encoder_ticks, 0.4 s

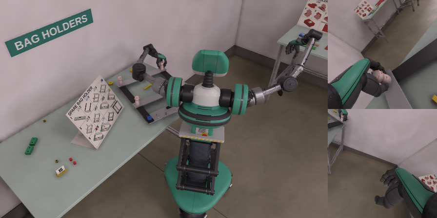R joints 128 66 -51 55 90 -116 -36, 475 -522 356, 0 1 -100, 83 56 1, 45, tips 15 17 124, 21 76 125, 4 76 125, -13 77 122, -28 79 109. L joints 121 67 -107 70 125 -65 -53, 613 405 62, -1 0 -100, -65 76 1, 23, tips 16 -28 124, 24 -67 125, 6 -66 125, -10 -43 56, -22 -41 51. Torso joints 131. Base. Camera -1289 -26 1361, 72 16 -67, 20 -98 -2
3509,2800,1470,2674,3070,728,1634,45,15,17,124,21,76,125,4,76,125,-13,77,122,-28,79,109,3422,2806,836,2844,3471,1305,1442,23,16,-28,124,24,-67,125,6,-66,125,-10,-43,56,-22,-41,51,131,0,0,2048

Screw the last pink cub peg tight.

3509,2801,1471,2676,3071,728,1635,45,15,17,124,21,76,125,4,76,125,-13,77,122,-28,79,109,3331,2609,914,2499,3562,990,991,8,17,-50,117,22,-55,122,6,-55,120,-10,-43,56,-21,-42,51,131,0,0,2048
